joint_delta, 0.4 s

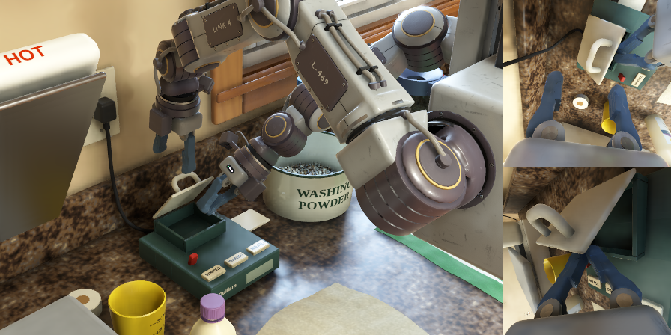R joints 92 -4 54 69 9 1 -8, 476 136 113, 34 68 -65, 14 -72 -67, 0. L joints 130 -8 0 77 -6 -43 -77, 518 168 206, 16 0 -99, -99 -4 -16, 56. Torso joints 731. Base. Camera -317 814 784, 62 -61 -50, -70 -72 1

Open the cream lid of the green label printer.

R558423492402596504519501 L534569458525482464478516 B500500500
